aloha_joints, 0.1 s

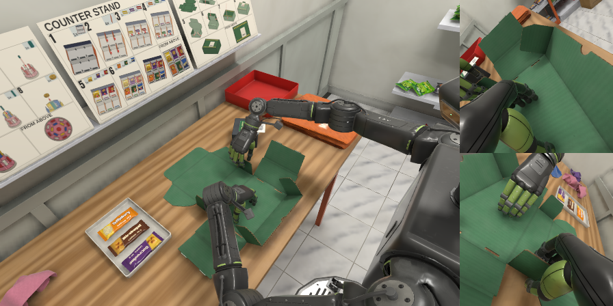R joints 78 19 -79 39 112 -74 -75, 610 -117 53, 0 0 -100, 3 100 0, 26, tips 15 26 125, 21 65 125, 4 69 125, -12 69 121, -28 71 109. L joints 49 24 -49 84 78 -78 -49, 487 50 16, 0 -1 -100, 0 100 -1, 80, tips 16 1 124, 21 -92 125, 4 -95 125, -13 -94 122, -28 -96 106. Torso joints 379. Base. Camera 154 459 816, 49 -53 -70, -77 -64 -6
[0.863, 0.415, -0.849, 1.458, 1.359, -1.368, -0.851, 0.83, 0.016, 0.001, 0.124, 0.021, -0.092, 0.125, 0.004, -0.095, 0.125, -0.013, -0.094, 0.122, -0.028, -0.096, 0.106, 1.356, 0.325, -1.371, 0.683, 1.962, -1.285, -1.307, 0.27, 0.015, 0.026, 0.125, 0.021, 0.065, 0.125, 0.004, 0.069, 0.125, -0.012, 0.069, 0.121, -0.028, 0.071, 0.109, 0.379, 0.000, 0.000, 0.000]

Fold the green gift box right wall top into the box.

[0.847, 0.413, -0.860, 1.439, 1.351, -1.361, -0.867, 0.82, 0.015, -0.001, 0.124, 0.021, -0.093, 0.125, 0.004, -0.094, 0.125, -0.012, -0.095, 0.122, -0.028, -0.096, 0.106, 1.355, 0.323, -1.370, 0.679, 1.961, -1.285, -1.309, 0.21, 0.015, 0.030, 0.124, 0.021, 0.063, 0.125, 0.004, 0.068, 0.125, -0.012, 0.065, 0.121, -0.028, 0.067, 0.109, 0.378, 0.000, 0.000, 0.000]
